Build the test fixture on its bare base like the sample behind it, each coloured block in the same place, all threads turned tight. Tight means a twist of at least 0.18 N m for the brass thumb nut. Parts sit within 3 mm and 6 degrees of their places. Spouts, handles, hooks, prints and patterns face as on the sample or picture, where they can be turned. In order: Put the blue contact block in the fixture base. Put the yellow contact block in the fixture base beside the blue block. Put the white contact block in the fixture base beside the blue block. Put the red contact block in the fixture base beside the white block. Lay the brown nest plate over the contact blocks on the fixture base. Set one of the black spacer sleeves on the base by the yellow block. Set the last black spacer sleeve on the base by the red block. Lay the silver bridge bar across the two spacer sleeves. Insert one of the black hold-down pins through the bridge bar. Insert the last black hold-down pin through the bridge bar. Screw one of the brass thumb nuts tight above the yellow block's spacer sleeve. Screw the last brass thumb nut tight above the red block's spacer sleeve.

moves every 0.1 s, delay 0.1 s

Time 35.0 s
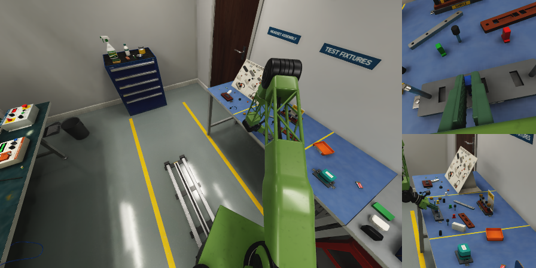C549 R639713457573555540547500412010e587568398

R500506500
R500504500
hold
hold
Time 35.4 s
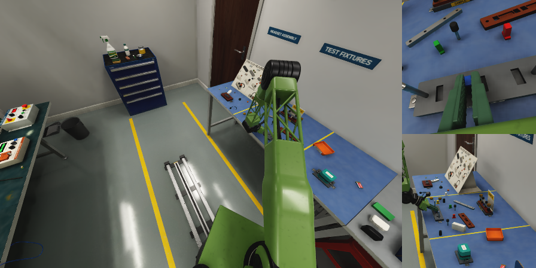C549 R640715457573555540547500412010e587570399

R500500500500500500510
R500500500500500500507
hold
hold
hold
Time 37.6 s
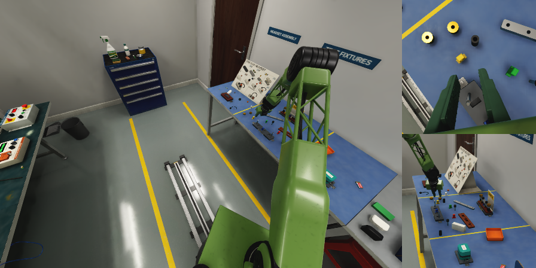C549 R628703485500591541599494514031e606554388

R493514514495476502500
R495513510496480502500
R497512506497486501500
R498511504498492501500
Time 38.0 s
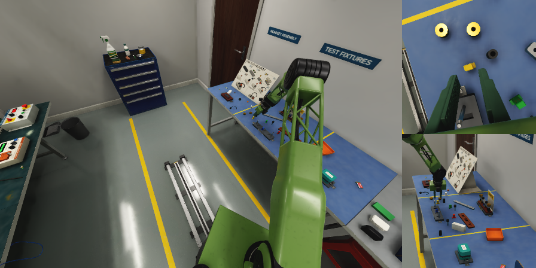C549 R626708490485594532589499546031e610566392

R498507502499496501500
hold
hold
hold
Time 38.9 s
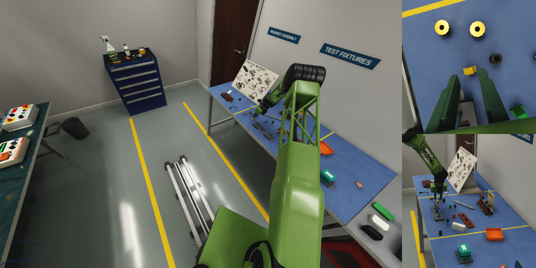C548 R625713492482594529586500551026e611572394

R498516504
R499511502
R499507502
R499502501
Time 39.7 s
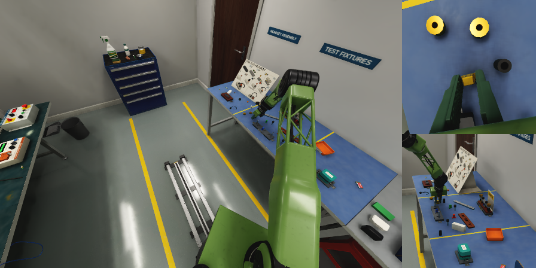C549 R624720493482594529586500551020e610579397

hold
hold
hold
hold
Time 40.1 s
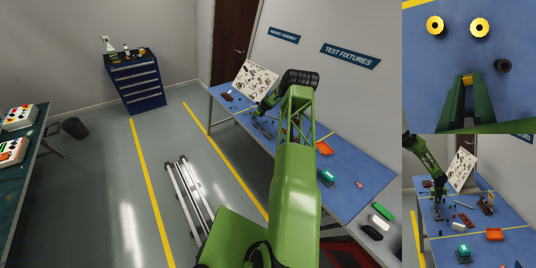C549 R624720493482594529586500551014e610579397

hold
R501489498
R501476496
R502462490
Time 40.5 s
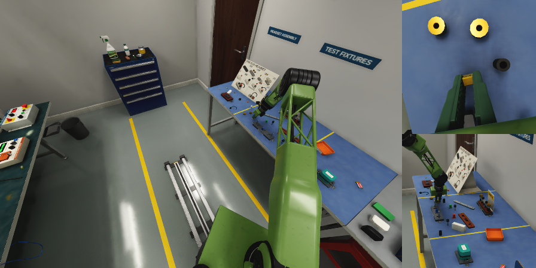C549 R624717492482594529586500551014e610577396

R502457483
R504453476500501500500
R505454471
R506465464499501500500
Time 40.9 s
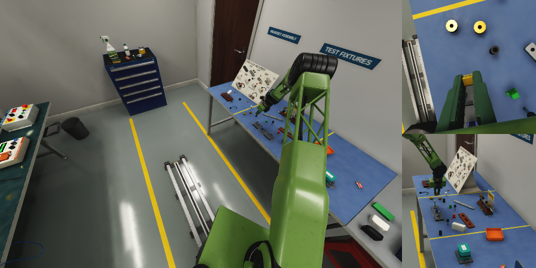C549 R625698485483594530586499551014e610560389

R506480460499502500500
R505510467
R504536478500501500500
R502550488
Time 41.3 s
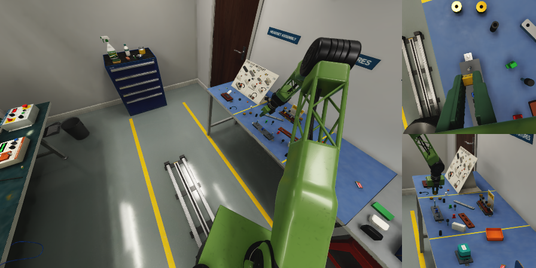C548 R628695470483594530587500549014e612546382

R501544494500501500500
R501534497500501500500
R501526500
R500513500
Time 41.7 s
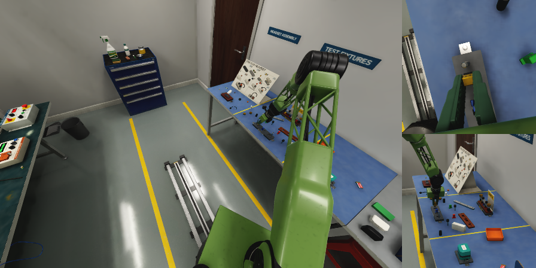C549 R628713467484594530588500548014e615557386

hold
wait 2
R500501500
R500502500
R501505500499501500500
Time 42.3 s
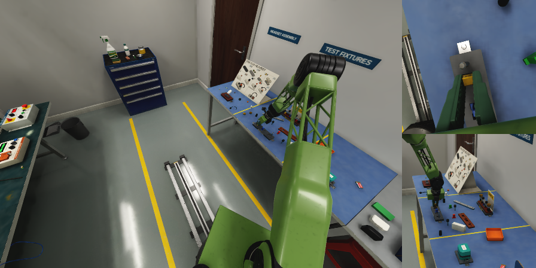C549 R628715467484594530588500548014e616560387

R501506500
R500506500500500500500
R500505500
R500505500
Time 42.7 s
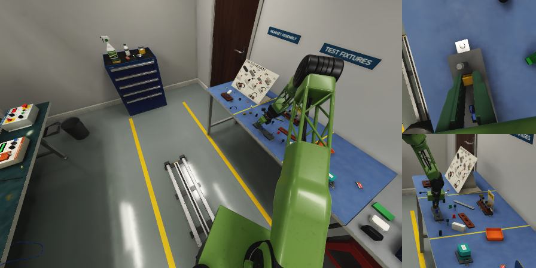C549 R628717467484594530588500547014e616562388

hold
hold
R500501500500500500510
R500501500500500500506
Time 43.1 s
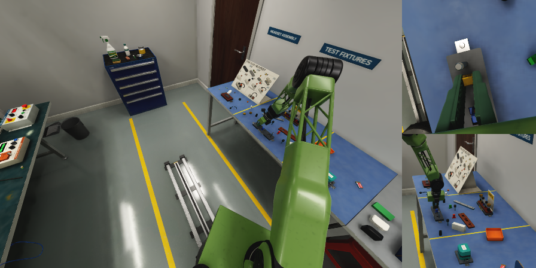C548 R628718467484594530588500547014e616563388

hold
hold
hold
hold
R500489500
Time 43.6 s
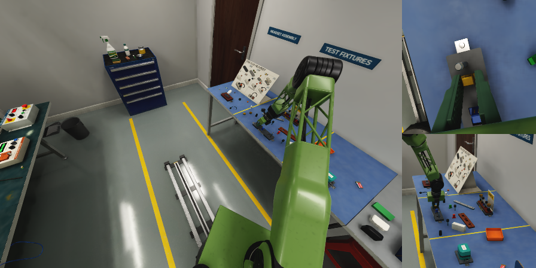C549 R628718467484594530588500547020e616563388

R500477501
R500463507501499501500
R500458516503498501511
R502461531504497502500
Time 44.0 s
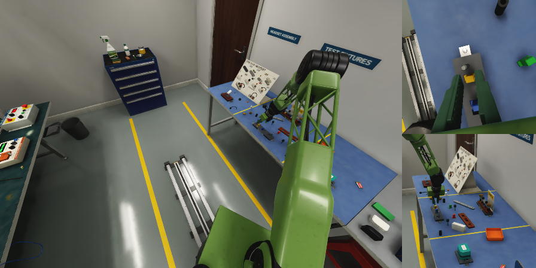C549 R628707470483593531588500548020e615557386

R502472544504497503500
R503487554504496503500
R502497556504496502500
R501504556505497502500
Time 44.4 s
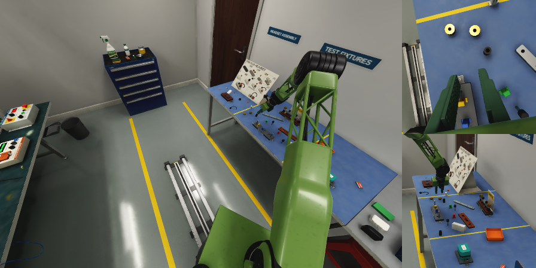C549 R629697489478591535585501553031e614558387

R501510556505497503500
R501515556505497503500
R501519554505497503500
R499521549505497503500
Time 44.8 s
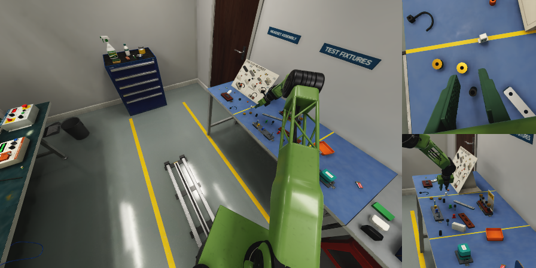C549 R630701513473588539582501557031e615579395

R499521542504497502500
R498520531503498501500
R498517520503499501500
R499509510
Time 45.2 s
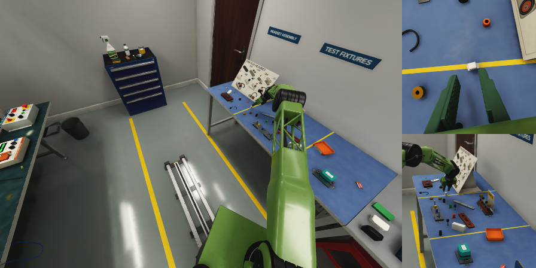C549 R629709528469586541580500560031e615606402

hold
hold
hold
hold
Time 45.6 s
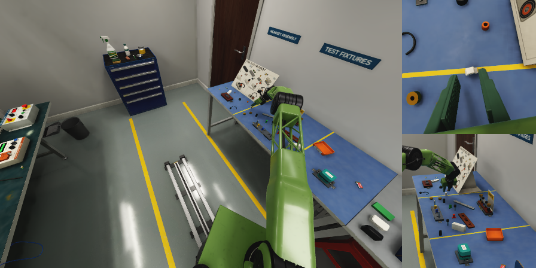C548 R629710530468585542580500560031e615611402

hold
R498509504500500500495
R497517507500500500491
R496521507
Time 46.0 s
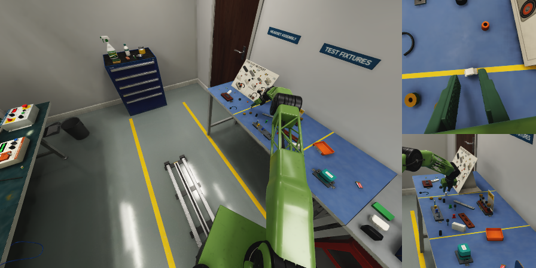C548 R628713531468585542580500560026e615613403

R496515505
R497510503
R498507503
hold
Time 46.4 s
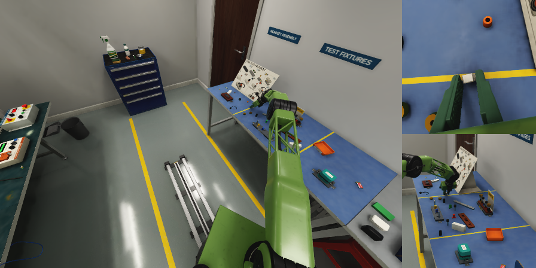C549 R627719533468585542580500560022e614622404

hold
R500500500500500500478
hold
hold
hold
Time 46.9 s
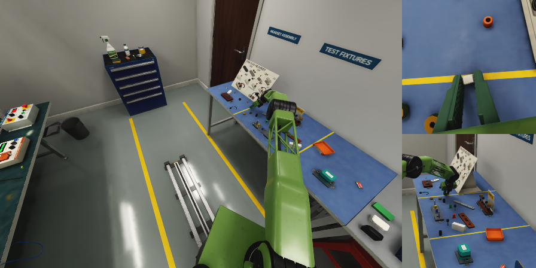C549 R627719533468585542580500560015e614623404

hold
hold
hold
hold
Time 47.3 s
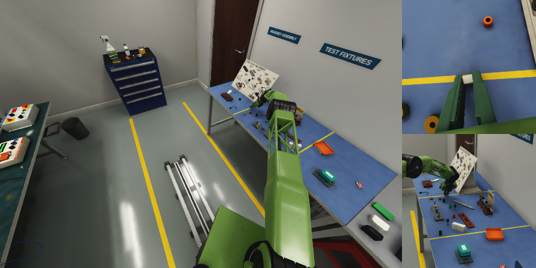C549 R627719533468585542580500560014e614623404

R500490498
R501480494
R502472483
R503473473500501500500
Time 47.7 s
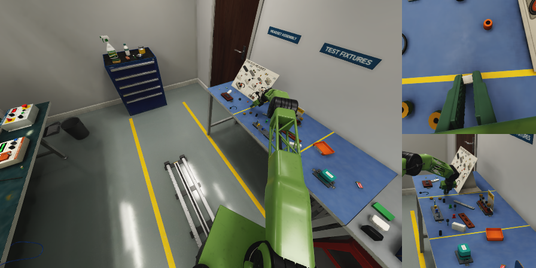C549 R627715532468585543580500560014e614617403

R504471465499502500500
R504471459499502500500
R505472456499502500500
R505474454499502500500
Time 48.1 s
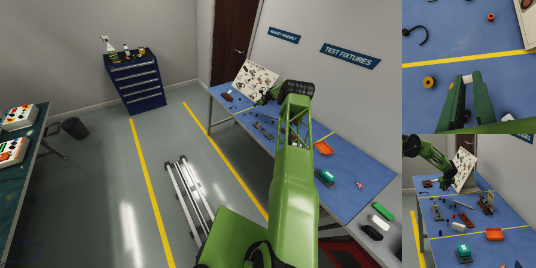C549 R629703518469585544581499558014e616588398

R505476453499502500500
R505478452499502500500
R505481451499502500500
R505485450499502501500
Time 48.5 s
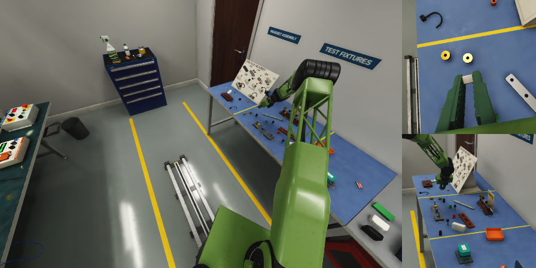C549 R631693498471585545584499555014e618563388

R505489449499502501500
R506494448499502500500
R506502449
R505512451500502500500
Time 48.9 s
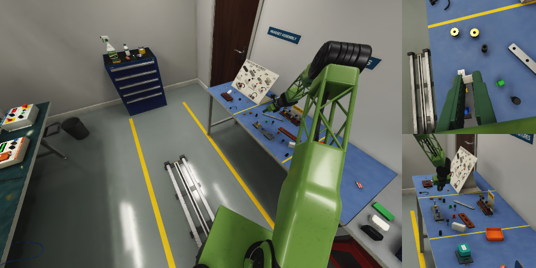C548 R633688476473585546585500552014e621546378

R505524456
R504535464499502500500
R503542475499502500500
R502543485500502500500
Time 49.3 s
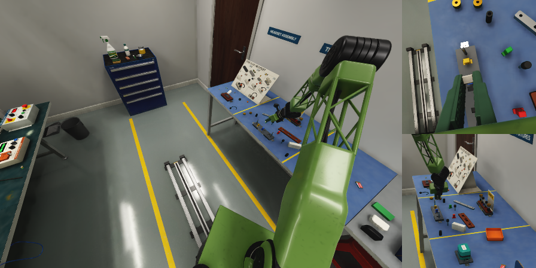C548 R636697457474585546587500550014e626544374

R501536492
R501528498500501500500
R500517499
hold
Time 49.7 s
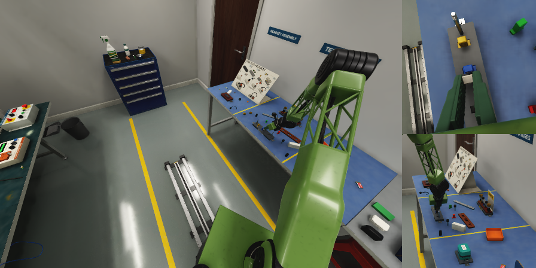C549 R636712453475585547588500548014e630554378

hold
hold
R500502501
R500503501
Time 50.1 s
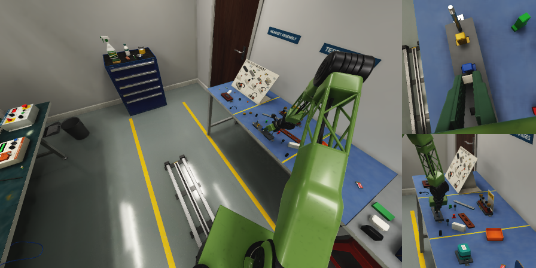C549 R636714453475585547588500547014e630556379

R500504501
R500505500
R500506500
R500505500
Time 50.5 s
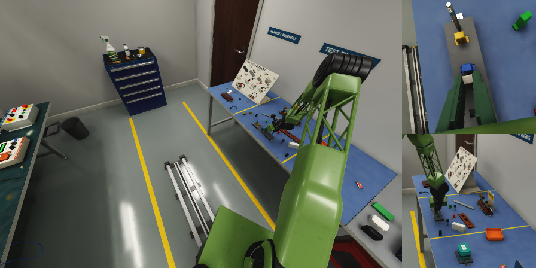C549 R636716453475585547588500548014e630557380

R500503500
hold
hold
hold
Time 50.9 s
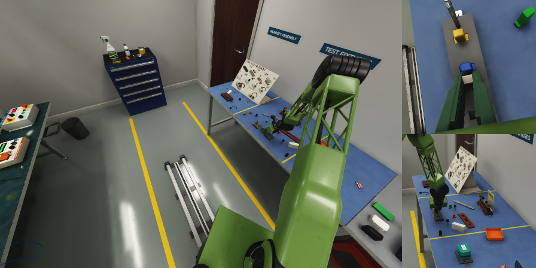C549 R636717453475585547588500547014e630559380

R500500500500500500510
R500500500500500500506
hold
hold
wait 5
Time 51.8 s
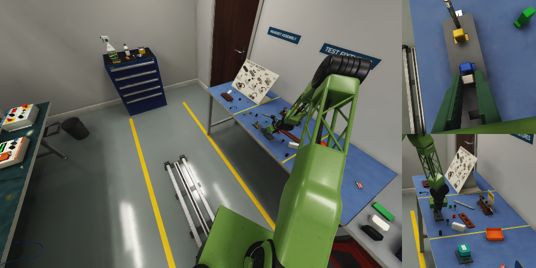C549 R636717453475585547588500547020e630558380

hold
R500489500
R503479499
R518475494504500502500
R535480489507501504511
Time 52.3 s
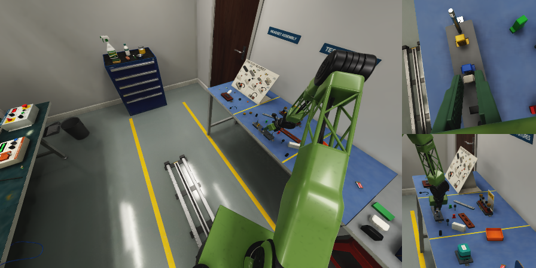C548 R638711453475584547588499548020e630555379

R547487485509501506500
R549492484510501506500
R548501487510501505500
R542506490509501504500
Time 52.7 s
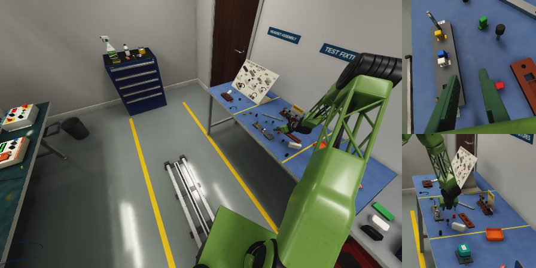C549 R657706446469575558589500546031e645554369

R529510495507501503500
R517511500504500502500
R508508502502500501500
hold
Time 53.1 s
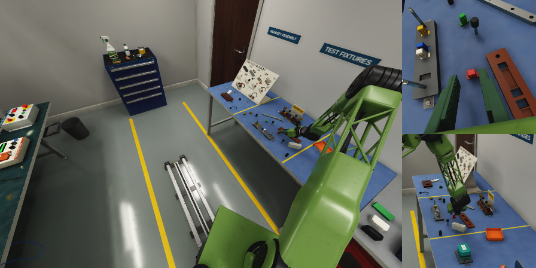C549 R668710445467569565589500546031e658562365

hold
hold
hold
hold
R497507505500500500495
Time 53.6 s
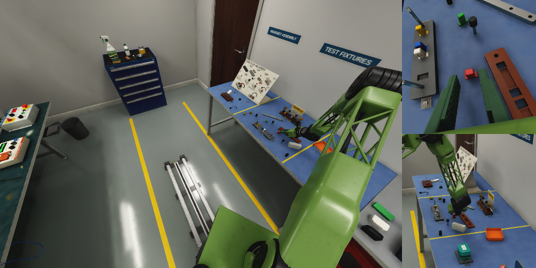C549 R668711445467568565589500545031e659563365

R495514509500499500491
R495517510
R496513508
R497508506
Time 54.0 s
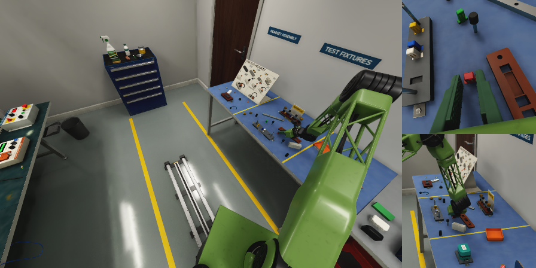C549 R667716448466568565589500546022e658568368

R498505504
R499503501
hold
hold
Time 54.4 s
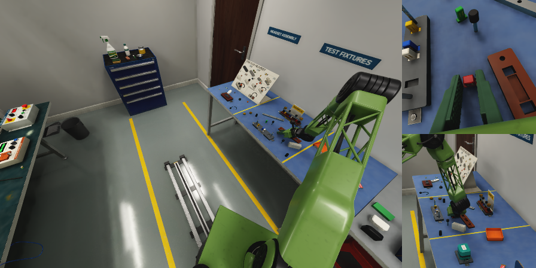C549 R666718450466568565589500546022e658570369

R501500500500500500478
hold
R500500500
hold
hold
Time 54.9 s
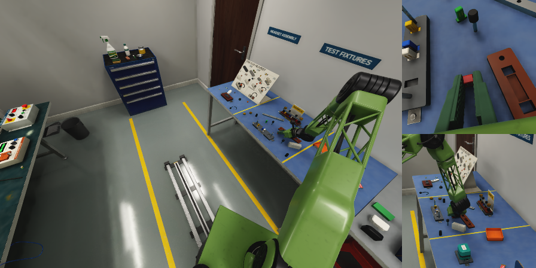C549 R666718450466568565589500546015e658570369

hold
hold
hold
R500489500
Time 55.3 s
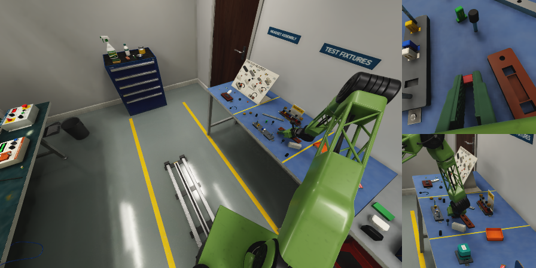C549 R666718450466568565589500546014e658570369

R500477500
R499463499
R498456499
R495450499
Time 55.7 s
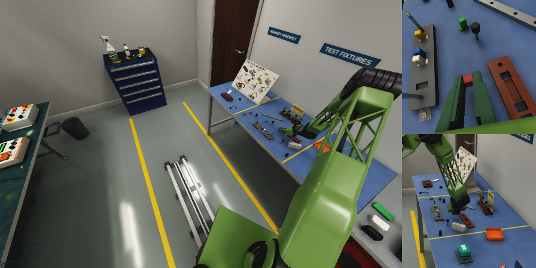C549 R666709449466568565589500546014e656563367

R492449498
R488450496
R483454495
R472470492500499500500
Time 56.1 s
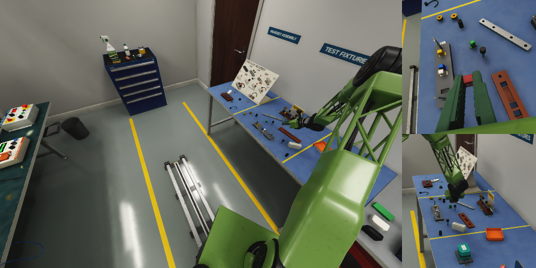C549 R663688448467568565589500546014e649545360

R463489490
R464515491
R472535492
R481548495
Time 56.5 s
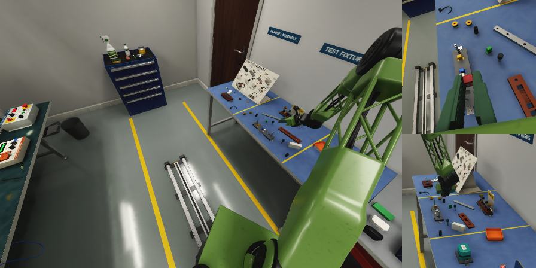C548 R649682445466568565589499547014e641536360

R486549496
R491546497500499500500
R495542498
R498533499
